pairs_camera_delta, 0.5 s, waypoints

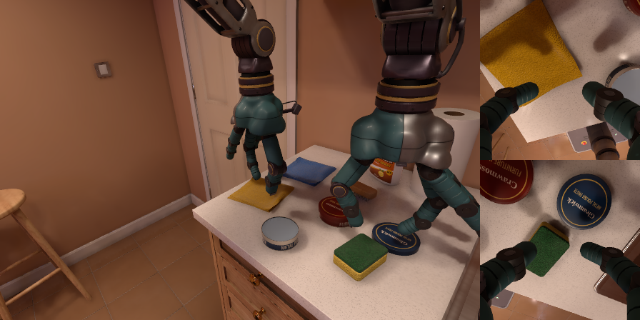R 288 121 520, 10 89 44, 93 8 -37, 62, tips 0 -48 232, 37 164 207, 0 42 235, -37 164 207. L 64 49 714, 10 91 41, 37 35 -86, 62, tips 0 47 232, 37 -164 207, 0 -43 234, -37 -164 206. Camera 451, -9 -90 -43

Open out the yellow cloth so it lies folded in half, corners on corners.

R: position x=-56 y=+5 z=-28 rotation rx=-4.0 ry=-35.6 rz=-16.9 grip=-22 thumb thumb_x=+0 thumb_y=+12 thumb_z=-1 index index_x=+0 index_y=+0 index_z=+0 middle middle_x=+0 middle_y=-10 middle_z=+0 ring ring_x=+0 ring_y=+0 ring_z=-1 | L: position x=-10 y=-29 z=+51 rotation rx=-0.3 ry=-17.7 rz=-7.0 grip=-1 thumb thumb_x=+0 thumb_y=-1 thumb_z=+0 index index_x=+0 index_y=+0 index_z=-1 middle middle_x=+0 middle_y=+1 middle_z=+0 ring ring_x=+0 ring_y=-1 ring_z=+0
